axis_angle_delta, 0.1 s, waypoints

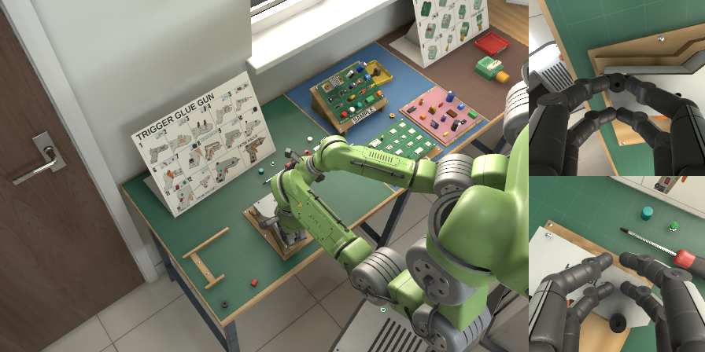R 575 -58 818, 52 13 -85, 25 -97 1, 6, tips 18 -11 147, 18 10 146, -18 11 147, -18 -11 146. L 460 81 812, -3 -6 -100, 88 -48 0, 14, tips 18 15 146, 18 -15 147, -18 -7 143, -18 6 143. Base. Camera 122 643 2009, 36 -46 -81, -80 -61 0

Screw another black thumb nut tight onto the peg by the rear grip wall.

right position: -0.2 -0.1 -0.6; rotation: -0.13 0.99 0.07 1.2; gripper: 0.5; thumb: 0.0 0.0 0.0; index: 0.0 0.0 0.0; middle: 0.0 0.1 0.0; ring: 0.0 -0.6 0.2
left position: -0.1 0.0 0.1; rotation: -0.03 0.07 -1.00 6.9; gripper: 0.1; thumb: 0.0 -0.9 -0.3; index: 0.0 1.3 -0.5; middle: 0.0 0.4 -0.2; ring: 0.0 -0.4 -0.2
base: 0.0 0.0 0.0
